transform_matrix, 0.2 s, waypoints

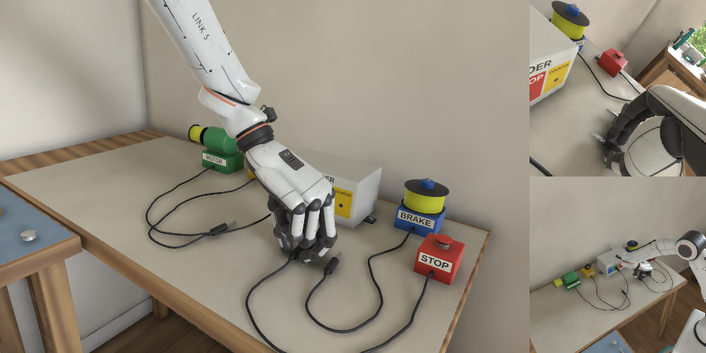R 589 -194 21, 0 0 -100, -22 -98 0, 20, tips 22 46 176, 33 87 178, 9 87 178, -14 57 94, -30 56 85. Base. Camera 28 -303 384, 88 27 -38, 31 -95 3
matrix: 0.975 -0.221 -0.003 0.589 -0.221 -0.975 0.003 -0.194 -0.004 -0.002 -1.000 0.021; gripper: 0.020; thumb: 0.022 0.046 0.176; index: 0.033 0.087 0.178; middle: 0.009 0.087 0.178; ring: -0.014 0.057 0.094; little: -0.030 0.056 0.085
base: 0.000 0.000 0.000

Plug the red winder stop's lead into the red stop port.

matrix: 0.975 -0.220 -0.003 0.589 -0.220 -0.975 0.003 -0.193 -0.003 -0.002 -1.000 0.015; index: 0.034 0.088 0.178; little: -0.030 0.055 0.085
